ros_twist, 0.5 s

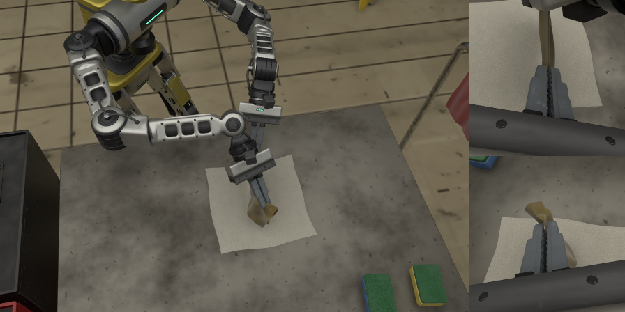R 682 -284 1004, 69 -33 -64, -43 -90 0, 3. L 582 -168 1005, 33 -66 -68, -89 -45 0, 3. Camera 886 -750 1986, -29 46 -84, 83 56 2

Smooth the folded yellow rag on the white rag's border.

right_twist: {linear: {x: -0.006, y: -0.007, z: -0.008}, angular: {x: -0.28, y: 0.30, z: 0.00}}
right_gripper: {position: 0.005}
left_twist: {linear: {x: -0.007, y: -0.007, z: -0.011}, angular: {x: -0.28, y: 0.28, z: 0.00}}
left_gripper: {position: 0.005}
